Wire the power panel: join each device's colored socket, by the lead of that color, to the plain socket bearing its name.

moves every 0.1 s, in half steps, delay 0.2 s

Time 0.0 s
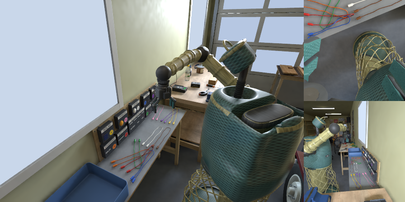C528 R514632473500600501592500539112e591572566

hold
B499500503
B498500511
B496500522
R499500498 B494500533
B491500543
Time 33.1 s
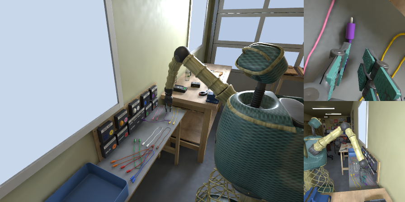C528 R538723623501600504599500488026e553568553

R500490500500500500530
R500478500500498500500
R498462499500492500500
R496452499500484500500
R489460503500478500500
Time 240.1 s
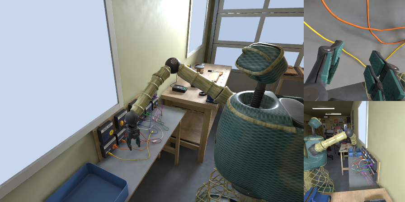C528 R466702473497600503590501543050e538585548

R560502523499524498500e532480526
R532512513e511496511
R512512503
R502504501501502498500
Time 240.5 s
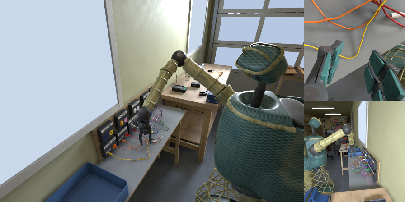C528 R485701480499600500599501516050e549576556

R502500501
hold
R499500502500500500482
R499502510500502500500
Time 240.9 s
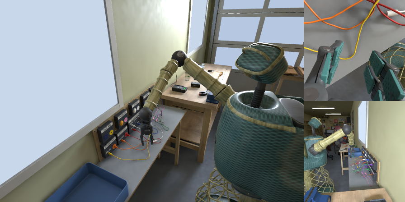C528 R486702481500600501599500514050e549576557

R502504523500504500500
R504506547500512500500e521504529
R504510568500520500500e530506541
R506512585500526500500e537506547
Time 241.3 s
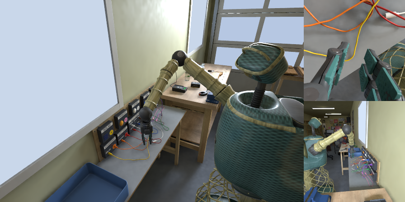C528 R486703483500600501599500513032e550576558

R507514593500532500500e542504549
R506514597500534500500e545504548
R506514597500534500500e544506545
R505516586501528498500e535508539
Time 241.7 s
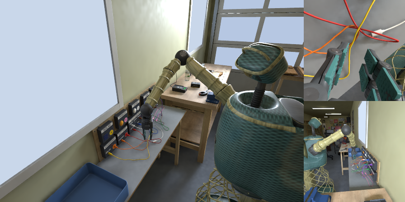C528 R488705501500600500600500494032e558577568

R506520570502520499500e525512530
R503522542502512501500
R501520519
R499512504
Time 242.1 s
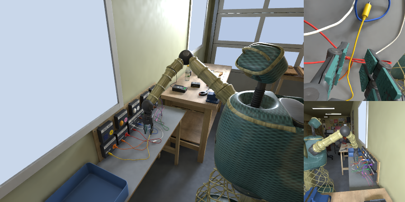C528 R489709519500600500596500474032e566580577

hold
hold
hold
hold
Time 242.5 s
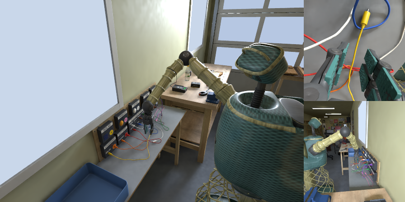C528 R489712522500600500596500471032e566581577

R501520502500500500488
R502540507
R502550507e481526501
R503546503e481526501
R504540501e484522500
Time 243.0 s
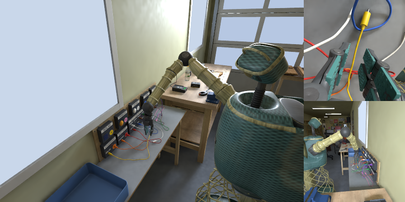C528 R489716522500600500596500471020e564583577

R502532501e486516498
R501518498e490510497
hold
hold
